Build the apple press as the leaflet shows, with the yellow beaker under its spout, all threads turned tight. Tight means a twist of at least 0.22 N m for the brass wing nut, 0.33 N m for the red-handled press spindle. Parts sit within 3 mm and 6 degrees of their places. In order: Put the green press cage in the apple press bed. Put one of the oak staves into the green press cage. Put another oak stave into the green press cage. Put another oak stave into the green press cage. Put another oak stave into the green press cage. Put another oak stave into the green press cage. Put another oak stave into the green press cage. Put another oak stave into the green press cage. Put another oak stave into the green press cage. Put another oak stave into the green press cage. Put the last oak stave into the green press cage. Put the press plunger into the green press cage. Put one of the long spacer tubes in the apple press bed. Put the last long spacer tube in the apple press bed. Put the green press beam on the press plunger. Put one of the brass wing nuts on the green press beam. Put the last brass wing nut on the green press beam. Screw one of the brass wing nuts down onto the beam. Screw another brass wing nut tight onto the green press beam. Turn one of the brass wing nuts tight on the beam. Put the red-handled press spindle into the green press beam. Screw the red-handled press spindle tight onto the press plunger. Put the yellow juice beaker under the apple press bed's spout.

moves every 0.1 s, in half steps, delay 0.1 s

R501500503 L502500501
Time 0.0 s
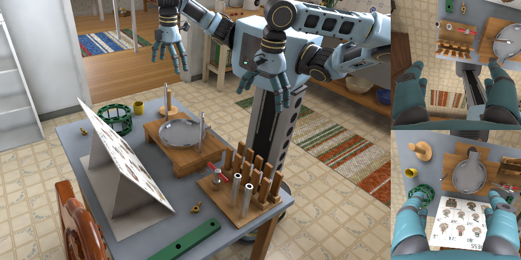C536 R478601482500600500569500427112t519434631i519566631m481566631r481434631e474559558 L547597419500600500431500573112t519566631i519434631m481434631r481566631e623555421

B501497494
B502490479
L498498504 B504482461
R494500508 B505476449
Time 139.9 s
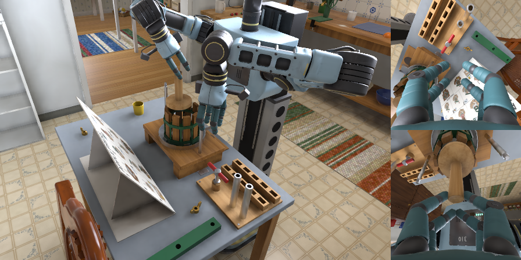C536 R491603470547587515470500595022t519481631i519519631m481507627r481493627e452571535 L512615408500600500465500406022t519519631i519481631m481481631r481518631e587567396

Rt500507498i499487496
R503502504t500509498i499485495m500499500r500502500
Rt500510497i499483494m500497499r500503499
hold
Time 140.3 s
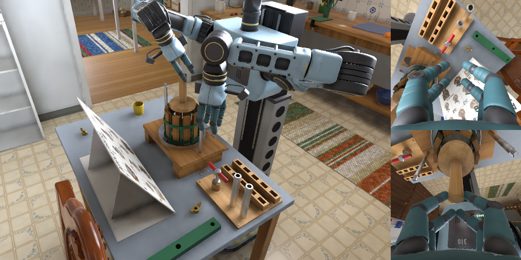C536 R494604470548586516467500595022t519481631i519519631m481508627r481492627e452571535 L512615408500600500465500406022t519519631i519481631m481481631r481518631e587567396

Ri499485494m500498499r500502499
Rt500509497i499486495m500499500r500500499
R500498504t500508497i499487495m500501500r500499500
R499498506
hold
Rt500509497i499485494m500498499r500502499
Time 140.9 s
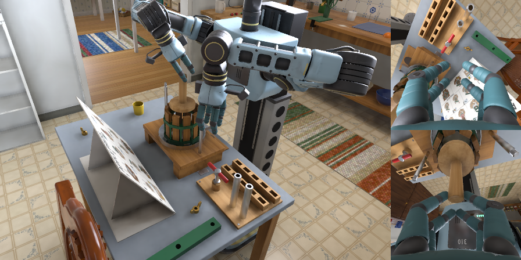C536 R494605470548586516468500595022t519481631i519519631m481508627r481492627e452571535 L512615408500600500465500406022t519519631i519481631m481481631r481518631e587567396

Rt500510497i499483494m500496499r500504499
Rt500511496i499482493m500495498r500505498
Ri499482493
Rt500511497i499483494m500497499r500503499
Rt500510497i499483494m500498499r500502499
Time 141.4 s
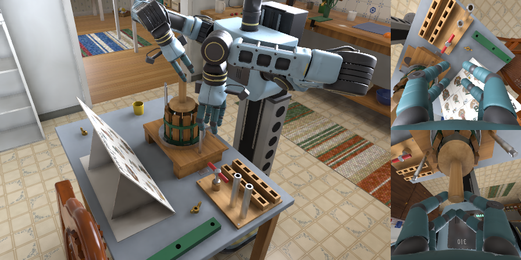C536 R494605470548586516468500595021t519481631i519519631m481507627r481494627e452571535 L512615408500600500465500406022t519519631i519481631m481481631r481518631e587567396

hold
Rt500509497i499484494
Rm500499499r500501499
Ri499485495
R501502503i499485495m500499500r500501500
R501506503497500501500
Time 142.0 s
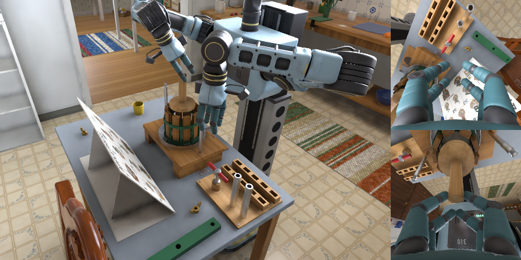C536 R494605470548586516468500595022t519481631i519519631m481507627r481493627e452571535 L512615408500600500465500406022t519519631i519481631m481481631r481518631e587567396

R501512503t500510497i499484494m500498499r500502499
R501518503
R501526503
R501536503
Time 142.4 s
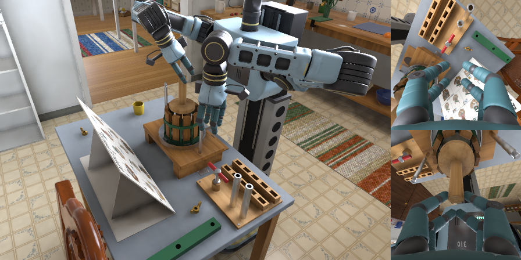C536 R494607470547587515467501595022t519481631i519519631m481507627r481493627e451572535 L512615408500600500465500406022t519519631i519481631m481481631r481518631e587567396

R501548503e494516503
R501562503e494518503
R501572503
R501578503
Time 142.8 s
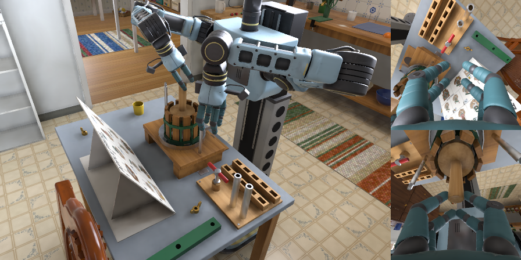C536 R494615470548587515468501595022t519481631i519519631m481507627r481493627e450575536 L512615408500600500465500406022t519519631i519481631m481481631r481518631e587567396

R501578503
R499578502
R501576503
R501568503
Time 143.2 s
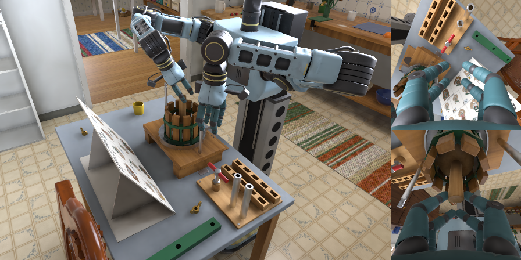C536 R494627470548587516467501595022t519481631i519519631m481507627r481493627e449579536 L512615408500600500465500406022t519519631i519481631m481481631r481518631e587567396

R501558503
R501546503
R500534504
hold
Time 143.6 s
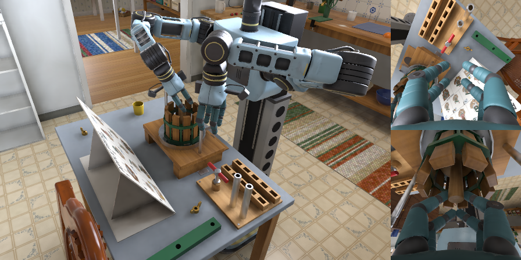C536 R494636470548587516467501595022t519481631i519519631m481507627r481493627e448584536 L512615408500600500465500406022t519519631i519481631m481481631r481518631e587567396

hold
hold
hold
Rt500505499i499491498m500499500r500501500 Lt500506500i500494500m500494500r500507500
Rt500501500i500499500m500499500r500501500
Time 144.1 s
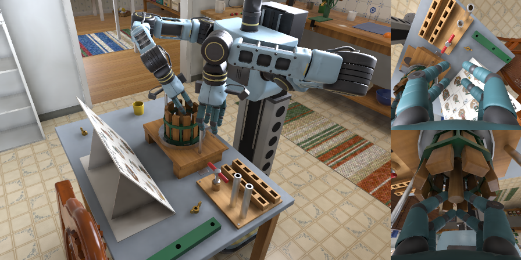C536 R494638470547587515468501595022t519481631i519519631m481507627r481493627e448585536 L512615408500600500465500406022t519519631i519481631m481481631r481518631e587567396

Rt500498500i500502500m500502500r500498500
Rt500496500i500504500m500504500r500496500
Rt500492500i500508500m500512502r500488502
Rt500492500i500508500m500514503r500486503
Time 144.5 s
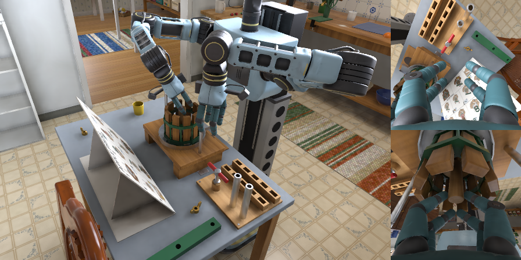C536 R494638470547587515468501595028t519478631i519522631m481509627r481491627e448585536 L512615408500600500465500406034t519525631i519475631m481475631r481525631e587567396

Rt500496500i500503500m500514503r500486503
Rm500510502r500490502
hold
Rr500496501
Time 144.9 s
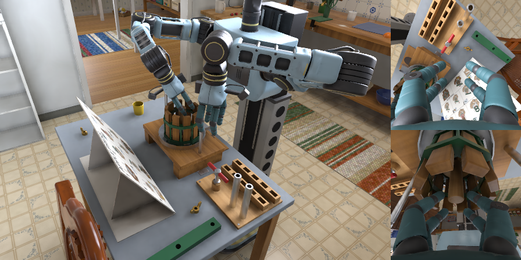C536 R494638470547587515468501595038t519473631i519527631m481524630r481477630e448585536 L512615408500600500465500406034t519525631i519475631m481475631r481525631e587567396

Rm500502501
L501498503
R502488501 L508510497500498500500
R502464501 L524534488500494500500
R487436511498500504500 L545566474500488500500
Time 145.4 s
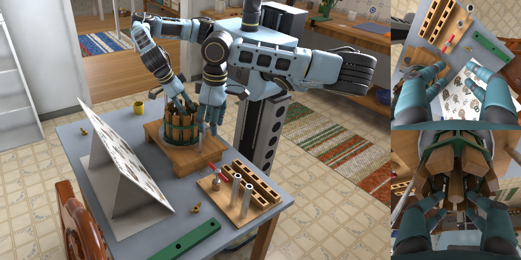C536 R494637470547587515468501595038t519473631i519527631m481526631r481474631e448585536 L512615408500600500465500406034t519525631i519475631m481475631r481525631e587568396

R459412535497500510500 L562594463500484500500
R427404561497500514500 L576612454500480500500
R401406581494500520500e495454597 L580624454500480500500
R383422594493500521500e496464606 L573622459498480499500
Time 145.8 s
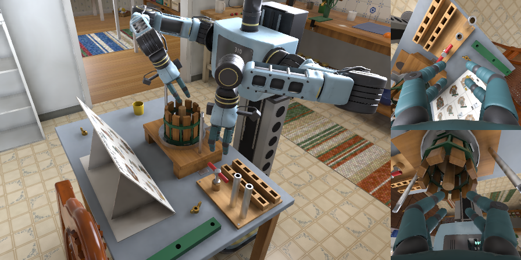C536 R487625475543589514468501595038t519473631i519527631m481526631r481474631e448580541 L522629402500600500473500404034t519525631i519475631m481475631r481525631e596577394

R371446604494500524500e500478613 L553614471498486499500e552578509
R367468608493500526500e503494615 L532600485e529554506
R362484613495500527500e509504613 L514584494
R362492613494498529500 L507562499
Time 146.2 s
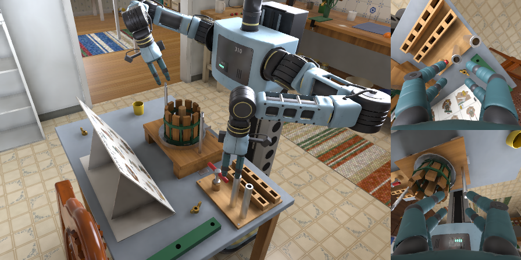C536 R467616489532594509468502595038t519473631i519527631m481526631r481474631e447576558 L530647397500600500480500402034t519525631i519475631m481475631r481525631e606591395

R361494615494498529500
R362494613494498529500 L502516501
R362494613494500529500
R363494611494500529500
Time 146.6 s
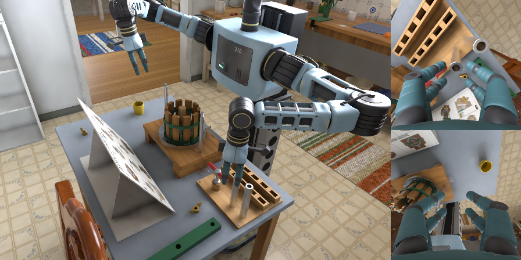C536 R445615506519598505468502595038t519473631i519527631m481526631r481474631e449578575 L530653397500600500480500402034t519525631i519475631m481475631r481525631e607593395

R366494610494500529500
R377494601495500527500e523514555
R400496583496500521500e521508542
R431498559499500515500
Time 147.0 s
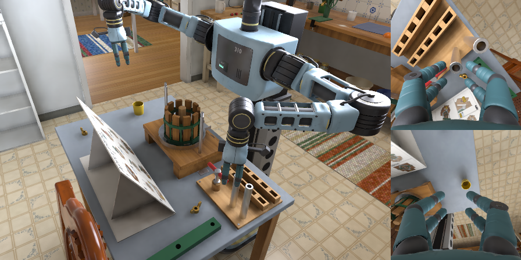C536 R425615521506600501468501595038t519473631i519527631m481526631r481474631e453581586 L530653397500600500481500402034t519525631i519475631m481475631r481525631e607593395

R459498535499500511500
L502500501
hold
hold
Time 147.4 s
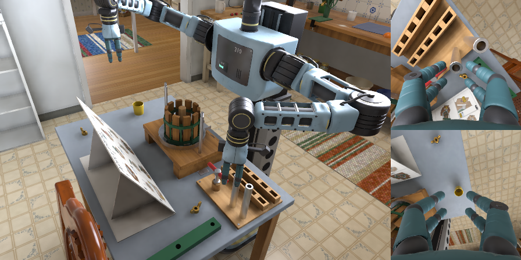C536 R418614526501600500468500595038t519473631i519527631m481526631r481474631e454582590 L530653397500600500481500402034t519525631i519475631m481475631r481525631e607593395

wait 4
R504500500
hold
hold
hold
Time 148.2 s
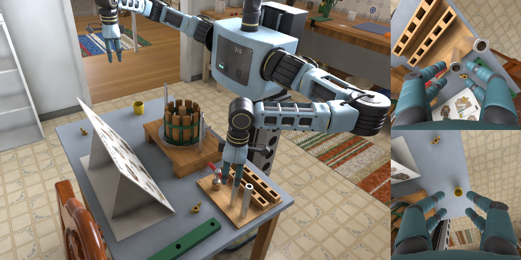C536 R418614527500600500468500595038t519473631i519527631m481526631r481474631e455582590 L530653397500600500481500402034t519525631i519475631m481475631r481525631e607593395

L500498500
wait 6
L501500503
hold
hold
hold
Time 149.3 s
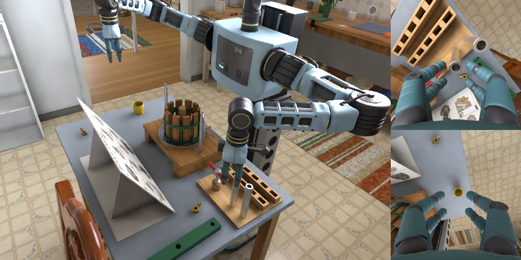C536 R418614526500600500468500595038t519473631i519527631m481526631r481474631e455582590 L530653397500600500481500402034t519525631i519475631m481475631r481525631e606593395

Lt500494500i500506500m500506500r500495500
Lt500488500i500512500m500512500r500489500
Lt500488500i500512500m500512500r500489500
Lt500494500i500505500m500505500r500490500
Lt500500499i500499500m500505500r500496501
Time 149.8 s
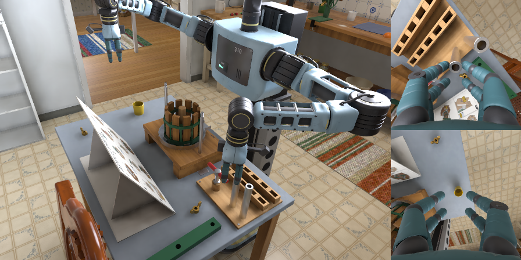C536 R418614526500600500468500595038t519473631i519527631m481526631r481474631e455582590 L530653397500600500481500402019t519517632i519482631m481483631r481518631e606593395

Lt500494498i500509497m500506498r500495499
Lt500485494i500523490m500519491r500484492
Lt500478490i500533483m500528484r500474484
L502492501m500523486r500478486
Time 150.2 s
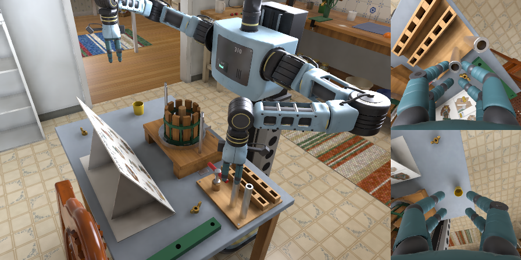C536 R418614526500600500468500595038t519473631i519527631m481526631r481474631e455582590 L530653397500600500481500402017t519515631i519482631m481491629r481510630e606593395

R502498501 L502466501t500483492i500525487m500516491r500484491
L502434501t500485494i500523489m500514493r500487493
L504400502t500486494i500520490m500512493r500488494
L503380506t500492497i500514494m500512495r500489495
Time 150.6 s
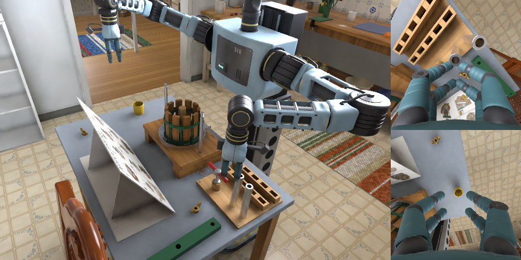C536 R417615526500600500468500595038t519473631i519527631m481526631r481474631e455582590 L529650397500600500480500402000t518507628i519492628m481495627r481506627e606592395

L478374525500496500500t500507503i500494503m500493503r500506503
L443376549r500506503e427424484
R498502499 L414390579501492498500t500506503m500493503e395404486
L397402602501492498500e377396494
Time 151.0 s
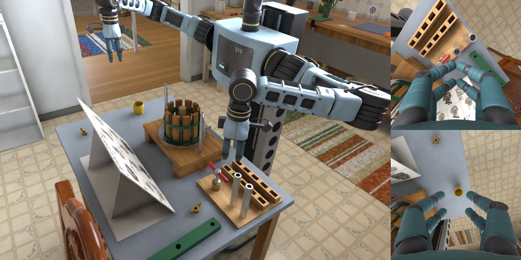C536 R418614526500600500468500595038t519473631i519527631m481526631r481474631e455582590 L527632400500600500482499402002t518509630i519492629m481492629r481509629e602587394

L396414622503490499500i500498501r500501501e369398508
L399420632502490501500
L405424638502488501500
L410424642502488501500
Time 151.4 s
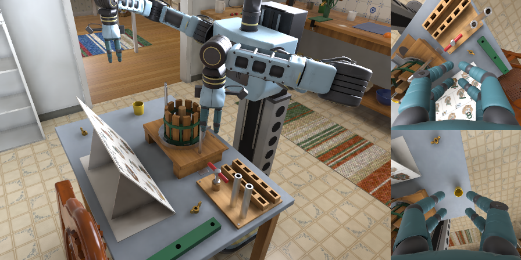C536 R418615526500600500468500595038t519473631i519527631m481526631r481474631e455582590 L511618416501600500486500401008t518512631i519488631m481488631r481512631e583571394

L414424647504488502500
L421424651504490502500e383426572
L426430655504490502500e388432584
L429436657504490502500e394438596
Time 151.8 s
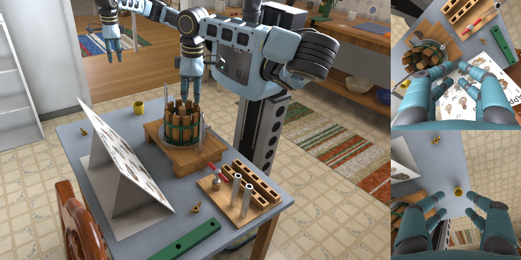C536 R418614526500600500468500595038t519473631i519527631m481526631r481474631e455582590 L497606437501600500493500400008t518512631i519488631m481488631r481512631e564559402

L432442661504488502500
L431446662504488502500
L446458634
L466476586
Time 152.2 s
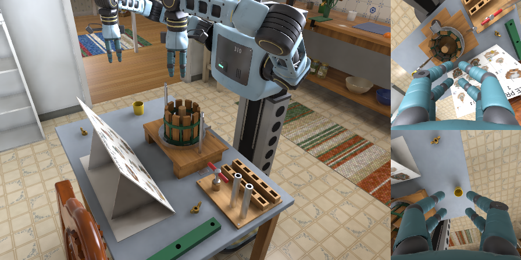C536 R418614526500600500468500595038t519473631i519527631m481526631r481474631e455582590 L485596461501600501499501400008t518512631i519488631m481488631r481512631e547550417

L487488543
hold
hold
hold
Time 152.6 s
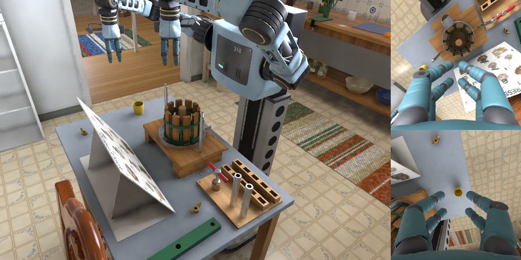C536 R418614527500600500468500595038t519473631i519527631m481526631r481474631e455582590 L480593472501600501501501400008t518512631i519488631m481488631r481512631e541548425

L502500501
hold
hold
hold
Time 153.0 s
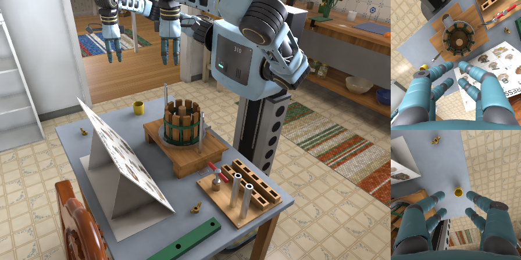C536 R418615527500600500468500595038t519473631i519527631m481526631r481474631e455582590 L480593472500600502501502400008t518512631i519488631m481488631r481512631e541548425

hold
L504498500
hold
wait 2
L518514473500502500500t500502500i500498500m500498500r500502500
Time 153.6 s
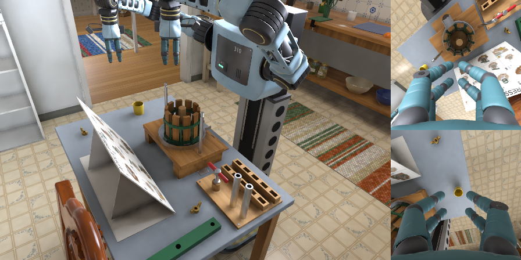C536 R418614527500600500468500595038t519473631i519527631m481526631r481474631e455582590 L480593472500600502501502400008t518512631i519488631m481488631r481512631e541548425

L537530447500504500500t500513500i500487500m500487500r500513500
L559550413500506500500
L573564391500508500500
L581572380498508499500
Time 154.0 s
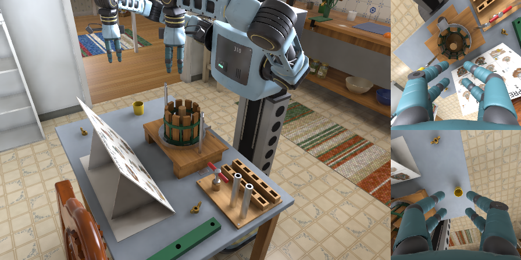C536 R418615527500600500468500595038t519473631i519527631m481526631r481474631e455582590 L485598464500600502498502400029t518523631i519478631m481478631r481522631e545549419

L585576375498510499500
L585576375498510499500
L586578374498510499500
L586580374498510499500e615570436
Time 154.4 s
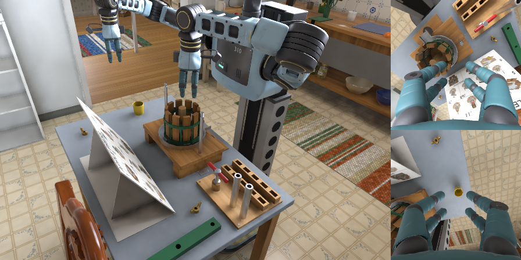C536 R418614526500600500468500595038t519473631i519527631m481526631r481474631e455582590 L498610445500600501494501400034t518525631i519475631m481475631r481525631e560557404

L586580374498510499500
L585582375498510499500
L585582377498510499500
L585584377496510498500
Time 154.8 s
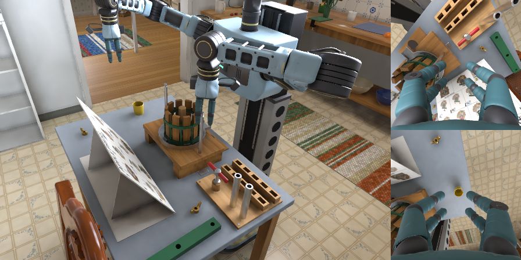C536 R418614526500600500468500595038t519473631i519527631m481526631r481474631e455582590 L511622426499600501488501401034t518525631i519475631m481475631r481525631e579568395

L585586377496510498500
L584586379496510498500
L579588383496508498500
L563590409496506498500
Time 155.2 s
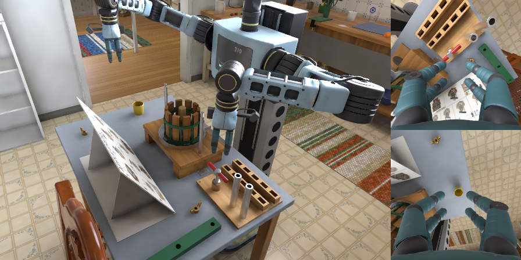C536 R418614526500600500468500595038t519473631i519527631m481526631r481474631e455582590 L523635407499600501483501401034t518525631i519475631m481475631r481525631e597583393

L543592439
L524584467
L512570486
L505546496
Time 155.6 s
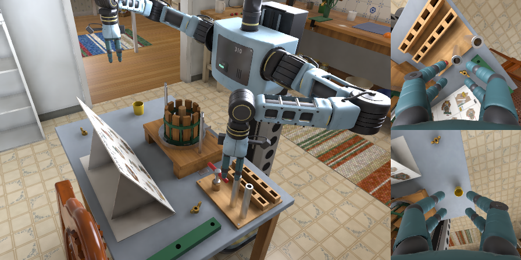C536 R418614526500600500468500595038t519473631i519527631m481526631r481474631e455582590 L530649397500600500481500402034t518525631i519475631m481475631r481525631e606592395

L504526500
hold
hold
L502500501
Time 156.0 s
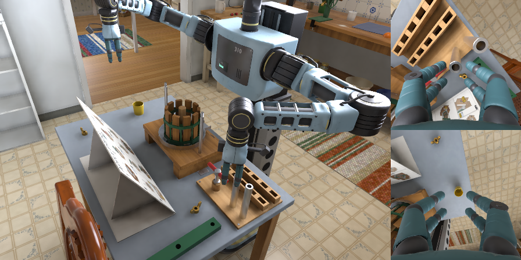C536 R418614526500600500468500595038t519473631i519527631m481526631r481474631e455582590 L530653397500600500481500402034t518525631i519475631m481475631r481525631e606593395

hold
Lt500493500i500506500m500506500r500494500
Lt500487500i500512500m500512500r500488500
Li500512500m500512500r500488500
Lt500496498i500506498m500506498r500493498
Lt500490495i500517493m500515493r500484493
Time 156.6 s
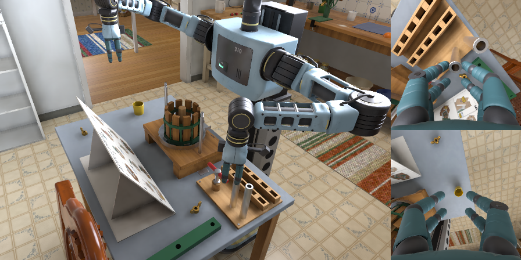C536 R418614526500600500468500595038t519473631i519527631m481526631r481474631e455582590 L530653397500600500481500402018t518516632i519482632m481484631r481516631e606593395

Lt500483491i500528486m500524487r500476487
L502496501t500480490i500531483m500525485r500475485
L502482501t500478489i500533480m500521486r500479486
L502466501t500484493i500525487m500516491r500484491
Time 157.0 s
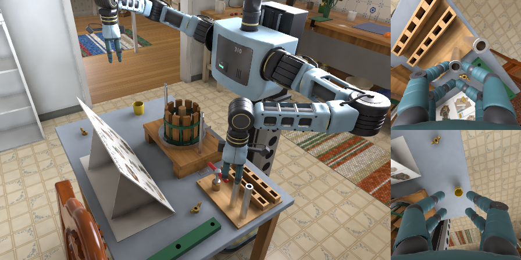C536 R418614526500600500468500595038t519473631i519527631m481526631r481474631e455582590 L530653397500600500481500402011t518513629i519486630m481495626r481505627e606593395

L502456501t500488496i500519492m500510496r500490496
L504452500t501488495i500521490m500513494r500487494
L509464500t501490496i500518491m500516492r500484492
hold
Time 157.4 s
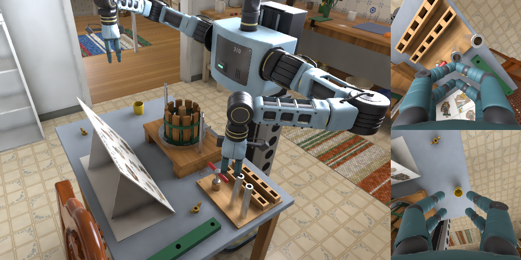C536 R417615527500600500468500595038t519473631i519527631m481526631r481474631e455582590 L529648397500600499481500402000t518505627i519496627m481494627r481505627e606592395

Lt500492497i500513493m500515492r500485492
Lt500508504i500492504m500493504r500507504
Lt500503502i500500501m500500501r500499501
Lt500505503i500493503m500494503r500506503
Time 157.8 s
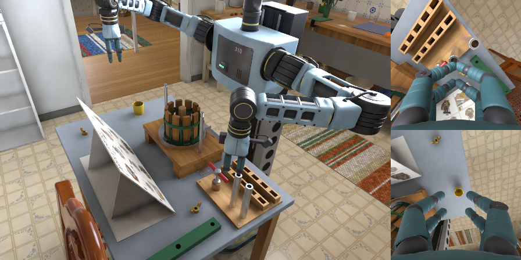C536 R418614526500600500468500595038t519473631i519527631m481526631r481474631e455582590 L530646397500600500481500402000t518507628i519495628m481494628r481506628e607592395

hold
hold
hold
hold
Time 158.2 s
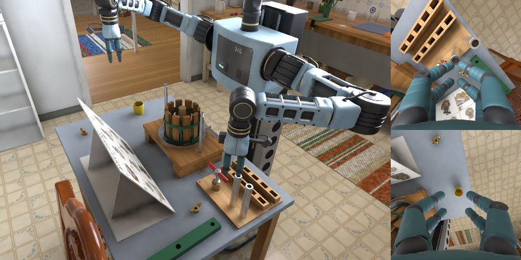C536 R418614526500600500468500595038t519473631i519527631m481526631r481474631e455582590 L530646397500600500481500402006t518511631i519489630m481489630r481511631e606592395

hold
hold
hold
hold
